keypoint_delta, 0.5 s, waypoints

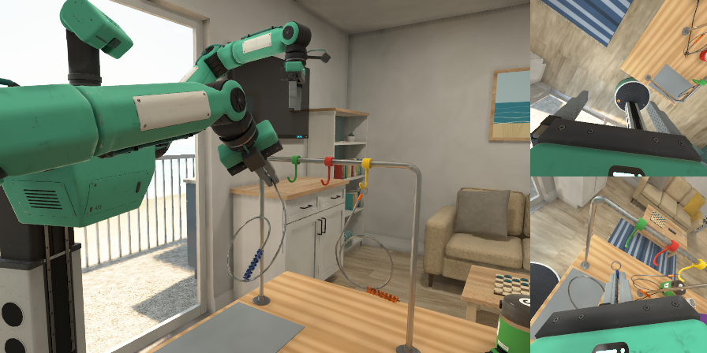R 13 85 704, 43 67 60, 87 -48 -9, 4. L 93 -99 1083, 0 100 0, -21 0 -98, 110. Base. Camera 433, 0 12 99, 100 -1 0

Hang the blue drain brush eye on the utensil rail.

R521501522509489507501495503 L500500501 B500500500
